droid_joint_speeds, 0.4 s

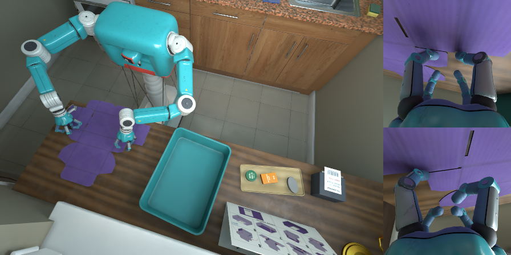R joints 85 49 -80 82 81 -59 9, 625 -176 34, 37 19 -91, 63 67 39, 55, tips 0 -49 123, 19 0 91, 0 19 91, -19 0 91. L joints 67 38 -50 89 56 -80 17, 596 134 24, 39 -17 -91, -69 60 -40, 45, tips 0 29 123, 29 0 123, 0 -29 123, -29 0 123. Torso joints 304. Base. Camera 796 581 991, -39 -13 -91, -32 95 1

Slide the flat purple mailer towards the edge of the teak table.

[0.02, 0.06, -0.01, 0.40, -0.18, -0.07, 0.39, 0.42, 0.000, -0.013, -0.006, 0.000, 0.000, 0.000, 0.000, 0.000, 0.000, 0.000, 0.000, 0.000, -0.18, 0.23, 0.06, 0.45, 0.00, -0.08, 0.15, 0.59, 0.000, 0.000, 0.000, 0.000, 0.000, 0.000, 0.000, 0.000, 0.000, 0.000, 0.000, 0.000, 0.000, 0.000, 0.000, 0.000]
